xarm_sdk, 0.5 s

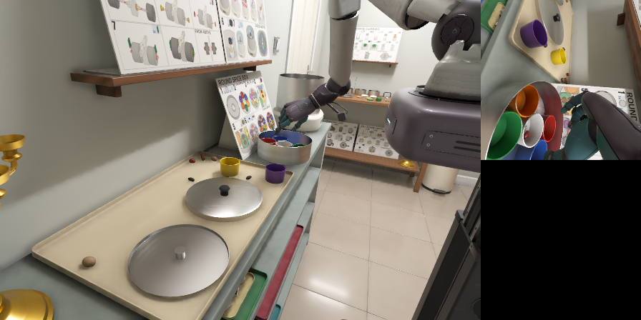R 453 -341 105, 50 -33 -80, 55 84 0, 47, tips 15 4 124, 15 89 125, 6 44 74, -10 40 66, -21 39 59. Base. Camera 199 620 400, 38 -84 -40, -90 -43 4
arm.set_servo_cartesian([452.6, -340.9, 104.5, -179.9, 36.5, 146.9])
arm.set_gripper_position(418)
arm.move_thumb(15.1, 4.3, 124.1)
arm.move_index(14.8, 89.4, 125.4)
arm.move_middle(6.4, 43.5, 73.8)
arm.move_ring(-9.6, 40.4, 65.8)
arm.move_little(-21.1, 38.7, 59.3)
base.move(0.0, 0.0, 0.0)

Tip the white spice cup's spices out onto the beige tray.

arm.set_servo_cartesian([454.5, -349.3, 100.7, -180.1, 38.0, 149.0])
arm.set_gripper_position(420)
arm.move_thumb(15.2, 3.4, 124.1)
arm.move_index(14.8, 90.3, 125.4)
arm.move_middle(6.4, 43.6, 73.9)
arm.move_ring(-9.7, 40.5, 65.4)
arm.move_little(-21.4, 38.9, 58.4)
base.move(-0.1, -0.1, 0.0)
